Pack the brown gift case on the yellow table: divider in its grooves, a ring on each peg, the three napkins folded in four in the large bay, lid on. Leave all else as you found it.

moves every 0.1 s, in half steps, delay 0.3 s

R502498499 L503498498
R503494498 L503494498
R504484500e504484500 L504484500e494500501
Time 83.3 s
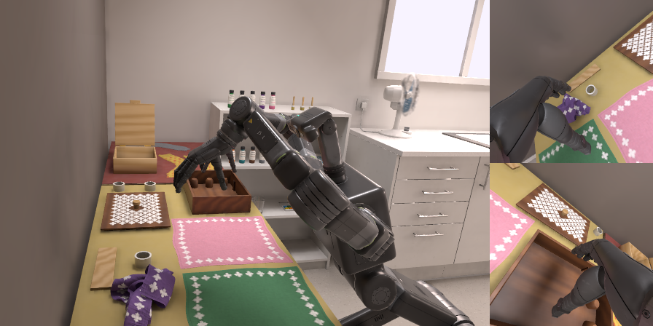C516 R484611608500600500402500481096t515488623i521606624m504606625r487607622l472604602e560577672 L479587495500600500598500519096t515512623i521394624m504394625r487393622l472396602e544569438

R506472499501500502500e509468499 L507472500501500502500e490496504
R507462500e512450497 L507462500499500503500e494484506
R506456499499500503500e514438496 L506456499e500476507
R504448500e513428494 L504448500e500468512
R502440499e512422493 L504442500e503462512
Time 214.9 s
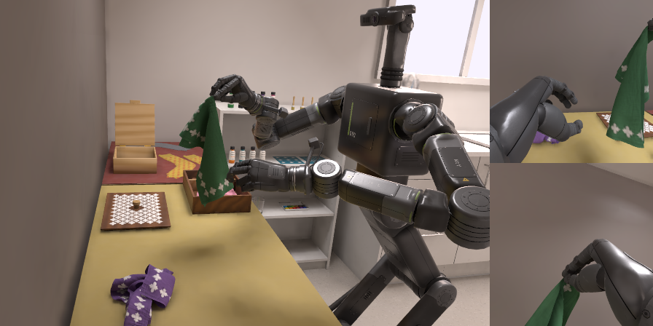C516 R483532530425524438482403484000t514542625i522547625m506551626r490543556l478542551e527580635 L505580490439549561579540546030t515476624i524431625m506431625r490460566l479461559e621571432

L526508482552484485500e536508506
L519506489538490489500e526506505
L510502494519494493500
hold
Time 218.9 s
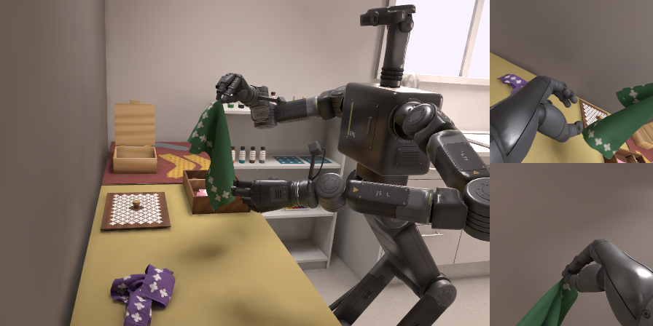C516 R488534532455544423479410461000t513543624i522547625m506552627r490543556l478542551e526560652 L507581487452526584587500550034t515478624i524429625m506429625r490460566l479461559e622561428

R513502506515472493500 L484496505500518500500
R515502505517470494500 L483494506499520498500
R513502506520468495500 L481496507499522498500
R515502505521464496500 L479494508497524499500
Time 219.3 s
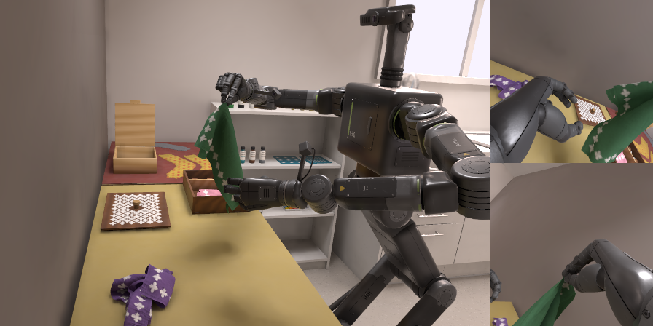C516 R492536532473554420484416448000t513543624i522548625m507552627r490543556l478542551e526541658 L503580488463525590593500538034t515478624i524429625m506429625r490460566l479461559e613550427

R518504506524460497500 L477496509500526500500
R520506506528458499500 L476494510500528500500
R520506506531456500500 L474494511500530500500
R522508505529454501500 L474494511497530499500
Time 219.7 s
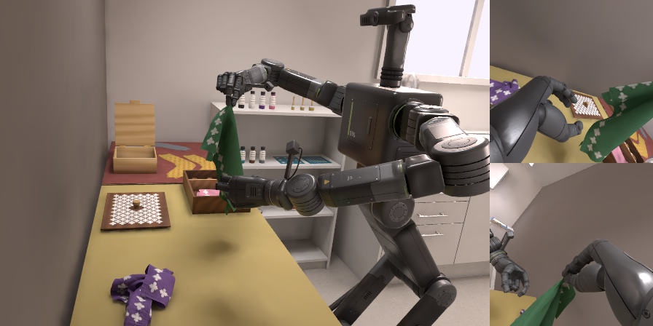C516 R495537533493565424495424435000t513543624i522548625m507552627r490543556l478542551e528515655 L499580489478526594597500523034t515478624i524429625m506429625r490460566l479461559e603541428

R524508504528454504500e492462437 L474494511497530499500
R524508504527454507500e485482441 L474492511500530500500
R525506503527454509500e482492440 L472492512500530500500
R525506503525454510500 L472492512500528500500
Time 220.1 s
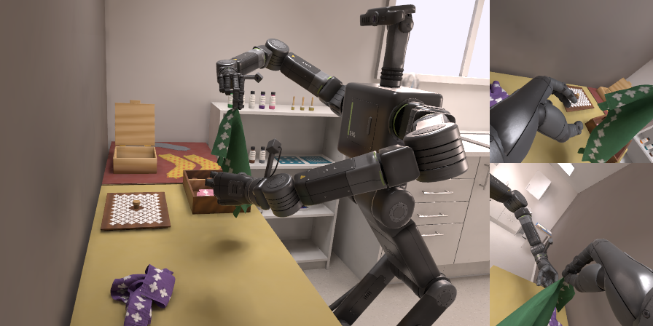C516 R499539534513578439518438424000t513543624i522548625m507552627r490543556l478542551e528501644 L495579491498526596600500503034t515478624i524429625m506429625r490460566l479461559e590538432

R525508503524456513500 L477494512500526500500
R525506503523458511500 L478494511501524502500
R524504502522460513500 L480494510500524500500
R520504502515468509500 L482494509500520500500
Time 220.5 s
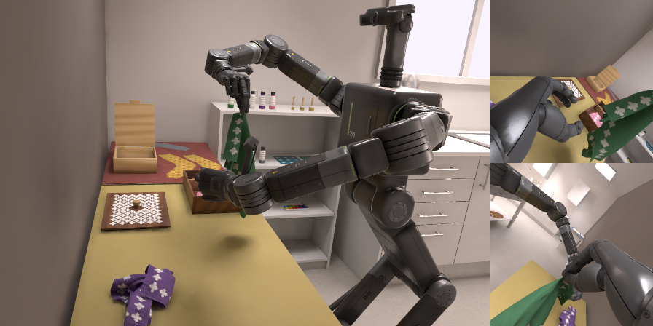C516 R504541536523589459545454424000t513543624i522548625m507553627r490543556l478542551e526499632 L490578493516526595599500483034t515478624i524429625m506429625r490460566l479461559e577538440

R511502503509482506500
R505500504
hold
hold
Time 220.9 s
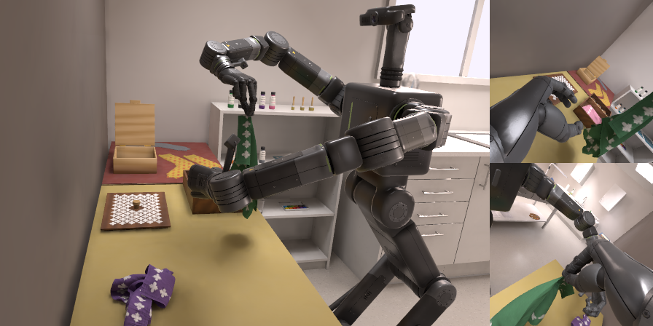C516 R507543536523594475563466431000t513543624i522548625m507553627r490543556l478542551e525498623 L487578494529526592595500470034t515478624i524429625m506429625r490460566l479461559e568541447

hold
hold
hold
L502498503
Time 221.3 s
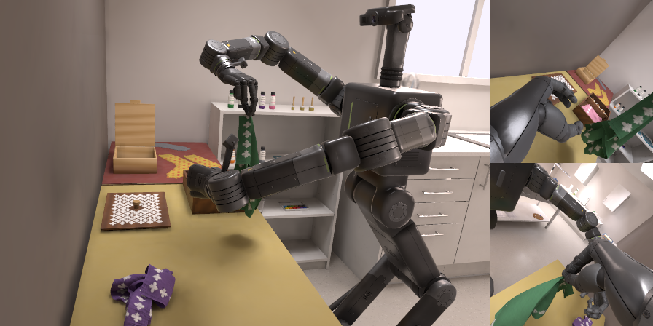C516 R507543536523594475564466431000t513543624i522548625m507553627r490543556l478542551e525497622 L487577494529526592596500470034t515478624i524429625m506429625r490460566l479461559e568540447

hold
hold
hold
hold
